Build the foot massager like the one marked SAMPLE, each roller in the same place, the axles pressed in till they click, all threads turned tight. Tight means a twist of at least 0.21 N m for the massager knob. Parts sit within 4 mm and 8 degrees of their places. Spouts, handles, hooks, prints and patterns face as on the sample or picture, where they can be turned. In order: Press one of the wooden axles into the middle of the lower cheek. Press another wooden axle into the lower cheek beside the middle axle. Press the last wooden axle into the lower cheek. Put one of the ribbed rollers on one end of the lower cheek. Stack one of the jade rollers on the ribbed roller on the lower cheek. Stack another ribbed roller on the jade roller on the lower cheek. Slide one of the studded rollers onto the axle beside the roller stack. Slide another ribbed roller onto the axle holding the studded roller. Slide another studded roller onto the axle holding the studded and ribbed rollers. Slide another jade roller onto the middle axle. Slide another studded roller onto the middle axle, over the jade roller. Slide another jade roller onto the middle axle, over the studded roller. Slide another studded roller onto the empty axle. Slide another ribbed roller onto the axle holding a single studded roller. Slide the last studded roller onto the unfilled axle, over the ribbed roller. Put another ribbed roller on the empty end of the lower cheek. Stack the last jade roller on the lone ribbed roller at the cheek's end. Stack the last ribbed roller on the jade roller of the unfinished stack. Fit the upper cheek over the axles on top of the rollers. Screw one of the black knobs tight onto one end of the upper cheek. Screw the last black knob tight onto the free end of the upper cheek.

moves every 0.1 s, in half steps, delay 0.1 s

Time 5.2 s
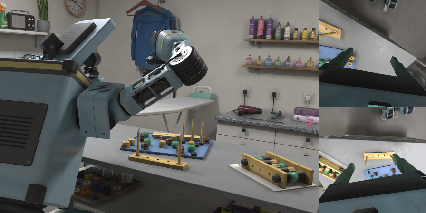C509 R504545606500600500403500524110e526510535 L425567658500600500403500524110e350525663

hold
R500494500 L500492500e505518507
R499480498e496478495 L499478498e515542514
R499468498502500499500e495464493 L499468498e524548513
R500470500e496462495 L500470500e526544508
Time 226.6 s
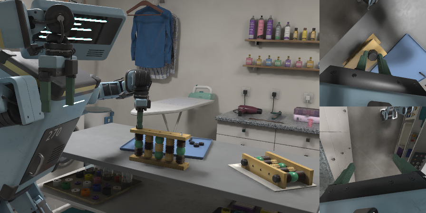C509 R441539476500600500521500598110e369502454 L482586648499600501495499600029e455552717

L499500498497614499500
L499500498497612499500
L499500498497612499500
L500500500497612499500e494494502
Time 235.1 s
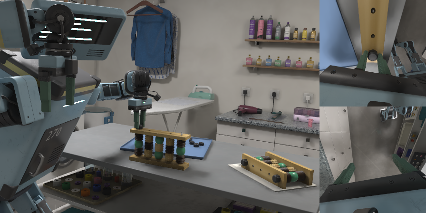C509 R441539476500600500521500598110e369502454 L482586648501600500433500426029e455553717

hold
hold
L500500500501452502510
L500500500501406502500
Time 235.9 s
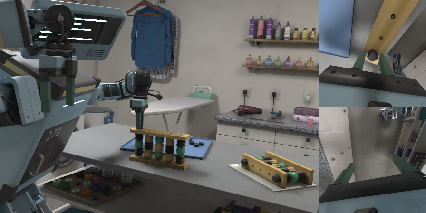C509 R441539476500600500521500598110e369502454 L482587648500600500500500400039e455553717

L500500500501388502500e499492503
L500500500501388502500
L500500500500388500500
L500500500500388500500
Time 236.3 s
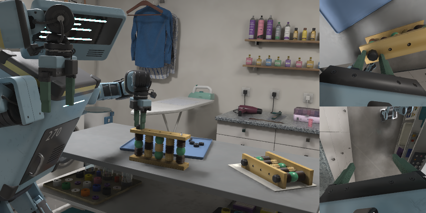C509 R441539476500600500521500598110e369502454 L482587648500600500567500426039e455552717

L500500500500388500500
L500500500501388502500
L500500500501388502500
L500500500500388500500
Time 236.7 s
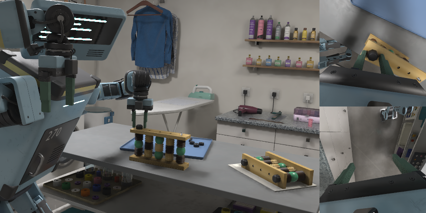C509 R441539476500600500521500598110e369502454 L482587648500600500600500499039e455553717

L500500500500388500500
L500500500500388500500
L500500500500388500500e498490501
L500500500500388500500
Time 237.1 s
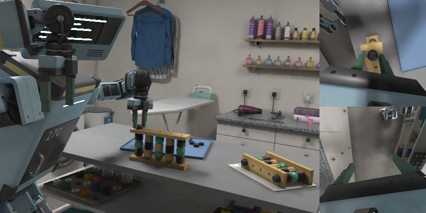C509 R441539476500600500521500598110e369502454 L482587648500600500560499580039e455552717

L500500500498388501500
L500500500499388503500
L500500500501388502500
L500500500501388502500
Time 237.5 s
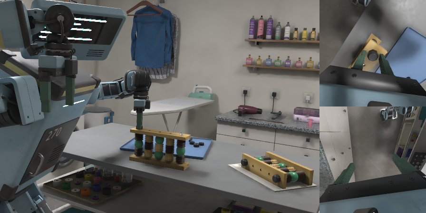C509 R441539476500600500521500598110e369502454 L482586648500600500482500598039e455552717

L500500500500388500500
L500500500500388500500
L500500500500388500500
L500500500500396500500
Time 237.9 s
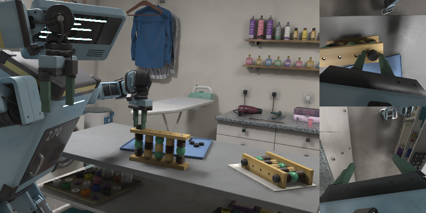C509 R441539476500600500521500598110e369502454 L482587648500600500415500553039e455552717

L500500500500434500500
L500500500500476500500
hold
hold
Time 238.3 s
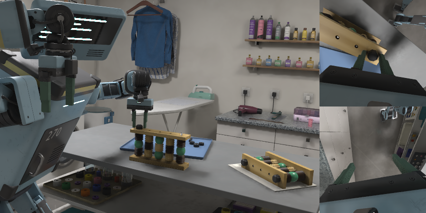C509 R441539476500600500521500598110e369502454 L482587648500600500401500515039e454552717

L500500500500500500476
hold
hold
hold
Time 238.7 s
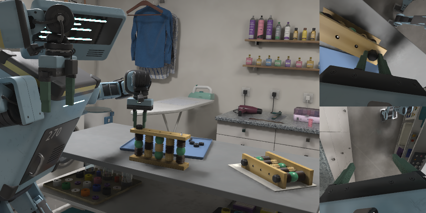C509 R441539476500600500521500598110e369502454 L482587648500600500401500515029e454552717

L500500500500508500500
L500500500500546500500
L500500500500586500500e500496500
L500500500500608500500
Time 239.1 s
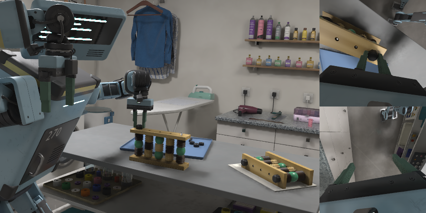C509 R441539476500600500521500598110e369502454 L482587648500600500404500529029e455552717

L500500500500612500500
L500500500500612500500
L500500500499612498500
L500500500499614498500
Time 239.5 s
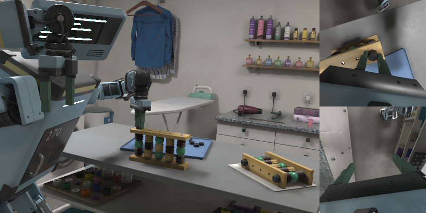C509 R441539476500600500521500598110e369502454 L482587648500600500454500589029e455552717

L500500500500482500500
hold
hold
hold
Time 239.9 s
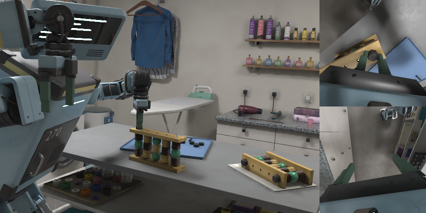C509 R441539476500600500521500598110e369502454 L482587648500600500470500595029e455552717

hold
L500514500
L500526500500500500500
L500530500500508500500
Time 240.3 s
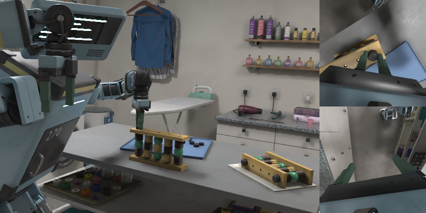C509 R441539476500600500521500598110e369502454 L482587648500600500465500594029e455552717

L500530500500518500500
L500530500500524500500
L500530500500524500500
L500530500500518500500
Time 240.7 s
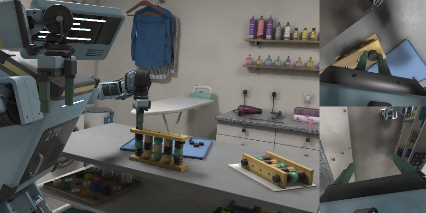C509 R440539476500600500521500598110e369502454 L482587648500600500472500596029e455552717

hold
hold
L500512500
L500496500
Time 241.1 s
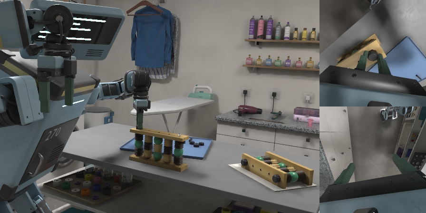C509 R440539476500600501521500598110e369502454 L482587648501600501477500597029e455552717

L500494500
hold
hold
hold
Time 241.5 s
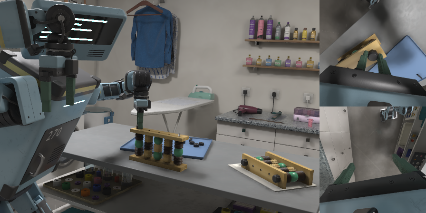C509 R441539476500600500521500598110e369502454 L482586649500600501479499598029e455553717

hold
L500500500500500500500
hold
hold
hold
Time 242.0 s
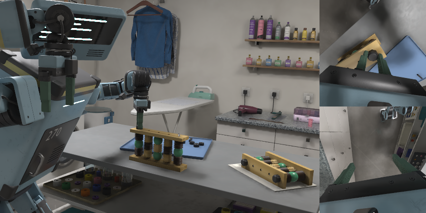C509 R441539476500600500521500598110e369502454 L482587649501600501479500598029e455553717

L500498500500500500513
hold
hold
hold
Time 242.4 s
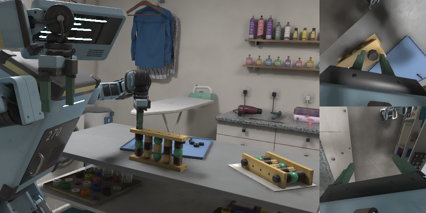C509 R441539476500600500521500598110e369502454 L482586648501600501479500598042e455552717

L500500500
L503484503501502502500
L509466507
L528466524500498500500
L549480544500494500500
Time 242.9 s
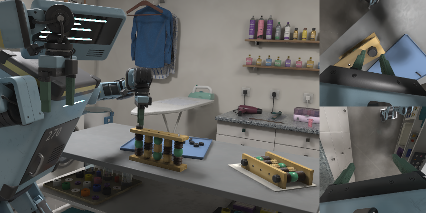C509 R441539476500600500521500598110e369502454 L484582650500600501480499598042e456552716

L566500562498486501500
L576518571500478500500
L581530574500474500500
L583536573500472500500
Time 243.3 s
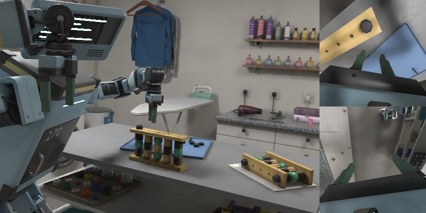C509 R441539476500600500521500598110e369502454 L498582663499600500468500595042e452551718

L583538573501472497500
L580538572501472497500
L580538572502472499500
L582538571502472499500
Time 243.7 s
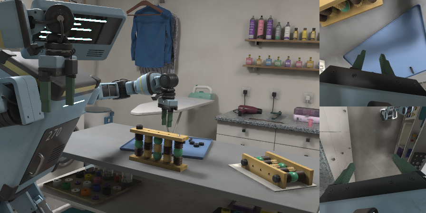C509 R441539476500600500521500598110e369502454 L517591681499600500447500585042e453554718

L582538571501472497500
L581538574499472498500e535510479
L581538574500472500500
L582536571501472497500
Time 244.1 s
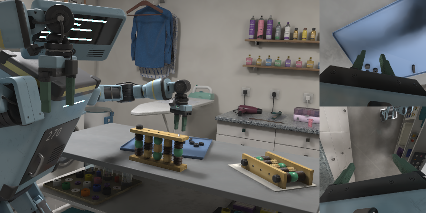C509 R441539476500600500521500598110e369503454 L532598695499600499433500574042e458556715

L578536566501478497500
L572534562502482499500
L559532549502488499500
L544530535
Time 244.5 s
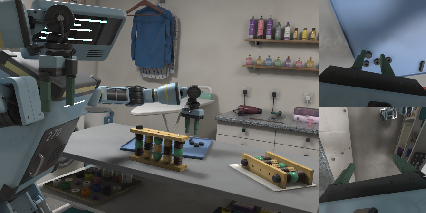C509 R441539476500600500521500598110e369503454 L548605709499600499422500562042e470559705

L527526522
L514520510
L505516502
L502512499
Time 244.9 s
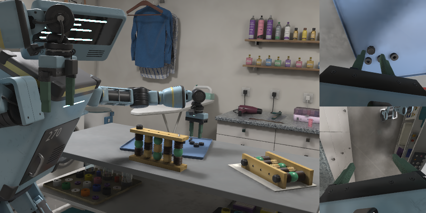C509 R441539476500600500521500598110e369503454 L552610713499600499421500562042e477560698

hold
hold
L500500500
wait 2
L504512501
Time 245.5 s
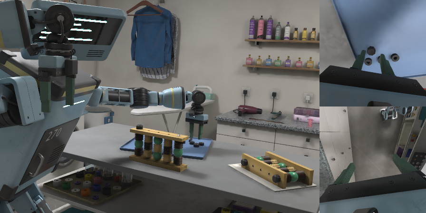C509 R441539476500600500521500598110e369503454 L552612713500600500421500562042e477560698

L508524499
L508536499
L504540501
L501536502
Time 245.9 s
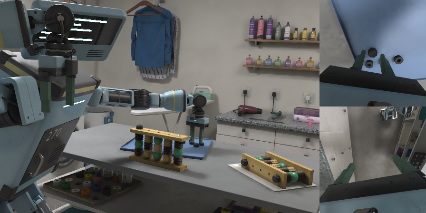C509 R441539476500600500521500598110e369503454 L554618713499600500421500562042e479563695

L501524502
L500512500
hold
hold
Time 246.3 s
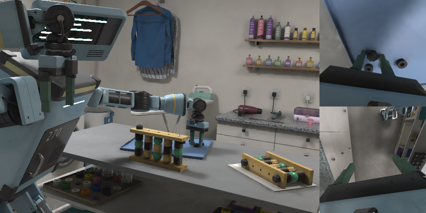C509 R441539476500600500521500598110e369503454 L554622713500600500421500562042e480564695

L500500500
L500500500500500500473
hold
hold
hold
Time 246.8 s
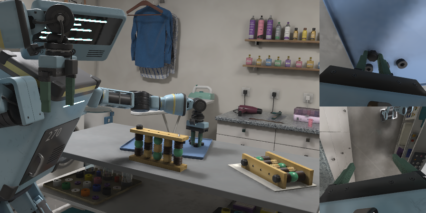C509 R441539476500600500521500598110e369503454 L554622713500600500421500562029e479564695

L500498500
L499484498
L497466492
L493450473500498500500
L485440450
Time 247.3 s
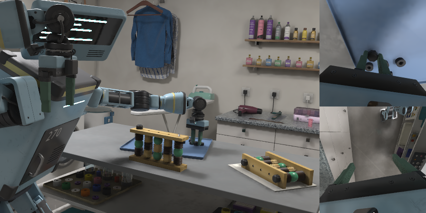C509 R441539476500600500521500598110e369503454 L554618713500600500421500562029e479563696

L476442426500494500500e471486533
L470446413500490500500
L468452407499490503500
L469454405499488503500
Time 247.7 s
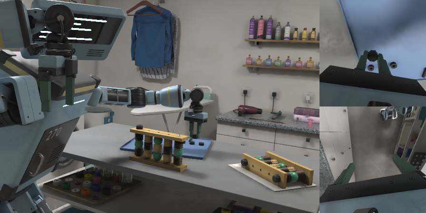C509 R441539476500600500521500598110e369502454 L549606698501600501419500558029e473560702

L471452404498486501500
L470452402498486501500
L470452402498488501500e513490489
L471452404498488501500e518480485
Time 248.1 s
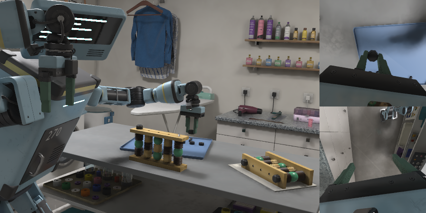C509 R441539476499600500521500598110e369502454 L543596678500600500413500550029e473560703

L471452404501488502500e519472483
L472452406501488502500e526466476
L471452404498486501500e524456477
L471452404498486501500e524448472
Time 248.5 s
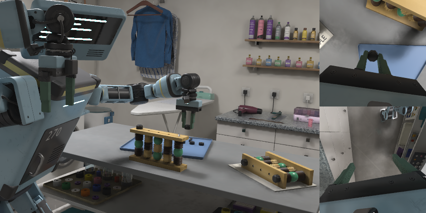C509 R441539476499600500521500598110e369502454 L537586657500600501409500542029e477554699

L470452407500488500500e525446468
L470454407500488500500e527450461
L471456411498490501500e525448457
L475462416498494501500e522446459
